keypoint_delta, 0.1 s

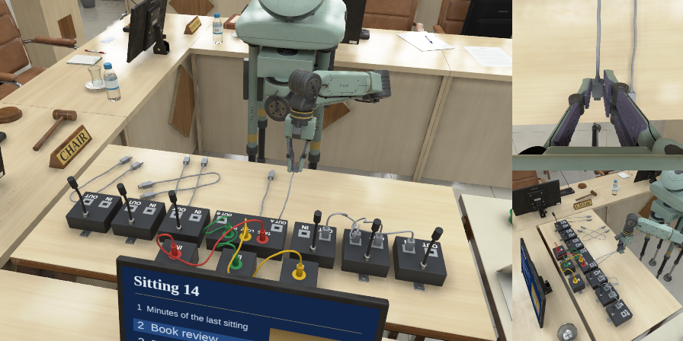R 129 726 1006, -5 98 -19, -97 0 23, 17. Base. Camera 827, 1 60 80, 100 -1 0

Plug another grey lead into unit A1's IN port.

R507498489475488465507488457 B500500500
